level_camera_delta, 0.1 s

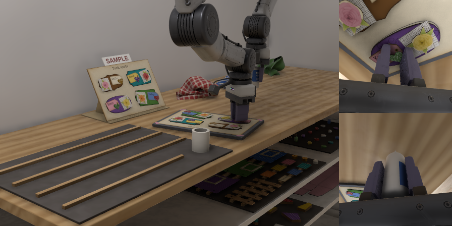R 292 332 1685, 0 100 0, 98 0 -22, 31. L 215 412 1484, 0 100 0, -35 0 94, 19. Base. Camera 441, 0 26 97, 100 0 0

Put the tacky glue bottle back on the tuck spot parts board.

R500500500500500500497 L500501499500500500531 B500500500
